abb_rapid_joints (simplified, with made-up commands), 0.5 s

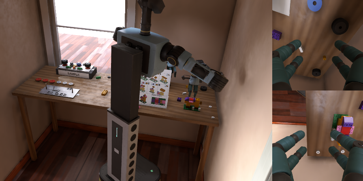R joints 26 70 -50 133 61 -86 21, 335 -256 1000, 0 1 -100, 82 58 0, 47, tips 18 -31 131, 19 31 131, -19 31 131, -19 -31 131. L joints 61 24 -78 76 64 -73 -78, 543 70 958, 11 -12 -99, 64 77 -2, 61, tips 18 39 131, 19 -38 131, -19 -39 131, -19 39 131. Torso joints 864. Base. Camera -1099 -989 1904, 65 57 -50, 68 -73 5
T_ROB_R: MoveAbsJ [26.0,69.8,-50.2,132.6,61.2,-86.5,21.0], v10, fine, tool0;
T_ROB_R: g_MoveTo 46.6;
T_ROB_R: Set_thumb [18.3,-31.4,131.2];
T_ROB_R: Set_index [18.6,31.3,131.0];
T_ROB_R: Set_middle [-18.6,30.8,131.0];
T_ROB_R: Set_ring [-18.6,-30.8,131.0];
T_ROB_L: MoveAbsJ [60.8,23.8,-78.4,75.8,63.7,-73.0,-78.3], v10, fine, tool0;
T_ROB_L: g_MoveTo 61.3;
T_ROB_L: Set_thumb [18.1,39.2,130.9];
T_ROB_L: Set_index [18.6,-38.3,130.6];
T_ROB_L: Set_middle [-18.6,-38.5,130.8];
T_ROB_L: Set_ring [-18.6,38.6,131.0];
Set_torso [863.8];
Set_base [0.0,0.0,0.0];

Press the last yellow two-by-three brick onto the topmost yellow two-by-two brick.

T_ROB_R: MoveAbsJ [25.9,70.0,-50.1,132.0,61.5,-85.9,20.4], v400, fine, tool0;
T_ROB_R: g_MoveTo 46.5;
T_ROB_R: Set_index [18.6,31.4,131.1];
T_ROB_R: Set_middle [-18.6,30.9,131.0];
T_ROB_R: Set_ring [-18.6,-31.1,130.9];
T_ROB_L: MoveAbsJ [60.9,22.9,-78.5,74.7,63.7,-73.0,-78.6], v500, fine, tool0;
T_ROB_L: g_MoveTo 61.8;
T_ROB_L: Set_thumb [18.1,39.5,130.9];
T_ROB_L: Set_index [18.6,-38.7,130.6];
T_ROB_L: Set_middle [-18.6,-38.9,130.8];
T_ROB_L: Set_ring [-18.6,39.5,130.9];
Set_base [-96.7,78.7,10.4];
